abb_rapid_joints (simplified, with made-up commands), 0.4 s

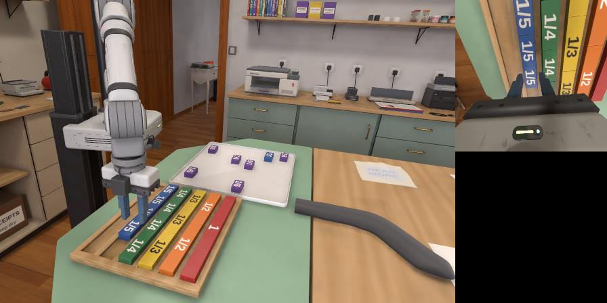R joints 66 50 79 0 51 37, 322 -582 915, 0 1 -100, 98 -22 0, 34. Torso joints 544. Base. Camera 547 -1098 1295, -4 93 -37, 100 6 6
MoveAbsJ [65.8,49.9,79.4,0.2,51.2,36.8], v10, fine, tool0;
g_MoveTo 33.7;
Set_torso [544.2];
Set_base [0.0,0.0,0.0];

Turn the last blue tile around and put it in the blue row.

MoveAbsJ [58.6,44.0,89.6,0.3,47.0,43.9], v300, fine, tool0;
